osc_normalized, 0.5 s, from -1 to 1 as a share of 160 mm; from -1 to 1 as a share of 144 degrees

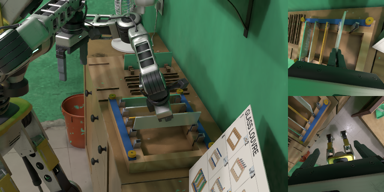R 278 -24 326, 0 0 -100, 0 -100 0, 110. L 533 133 140, 8 53 -84, 52 -74 -42, 5. Base. Camera 908 -1083 941, -31 81 -50, 92 38 5

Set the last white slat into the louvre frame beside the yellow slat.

[0.000, 0.000, 0.000, 0.000, 0.000, 0.000, -1.00, -0.020, 0.027, -0.071, 0.000, 0.000, 0.000, 1.00, 0.000, 0.000, 0.000]
